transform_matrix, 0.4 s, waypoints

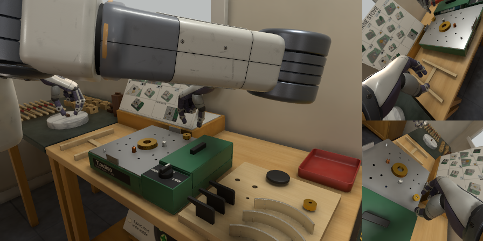R 562 -225 914, 0 0 -100, 27 96 0, 25, tips 14 18 124, 15 74 125, 7 43 72, -10 42 60, -22 39 56. L 473 188 931, 0 0 -100, -64 77 0, 24, tips 15 -27 124, 24 -67 126, 6 -67 125, -10 -41 66, -21 -39 59. Base. Camera -119 -509 1186, 85 40 -34, 41 -91 -3
right matrix: -0.963 0.270 0.001 0.562 0.270 0.963 0.000 -0.225 -0.001 0.000 -1.000 0.914; gripper: 0.025; thumb: 0.014 0.018 0.124; index: 0.015 0.074 0.125; middle: 0.007 0.043 0.072; ring: -0.010 0.042 0.060; little: -0.022 0.039 0.056
left matrix: -0.766 -0.642 -0.002 0.473 -0.642 0.766 -0.001 0.188 0.002 0.000 -1.000 0.931; gripper: 0.024; thumb: 0.015 -0.027 0.124; index: 0.024 -0.067 0.126; middle: 0.006 -0.067 0.125; ring: -0.010 -0.041 0.066; little: -0.021 -0.039 0.059
base: 0.000 0.000 0.000

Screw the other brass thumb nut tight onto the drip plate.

right matrix: -0.992 0.127 -0.002 0.501 0.127 0.992 0.005 -0.366 0.002 0.005 -1.000 0.917; gripper: 0.024; thumb: 0.015 0.020 0.124; index: 0.015 0.073 0.125; middle: 0.006 0.044 0.074; ring: -0.010 0.040 0.066; little: -0.022 0.040 0.058
left matrix: -0.766 -0.643 -0.001 0.473 -0.643 0.766 0.000 0.187 0.001 0.001 -1.000 0.931; index: 0.024 -0.067 0.125; little: -0.021 -0.040 0.059
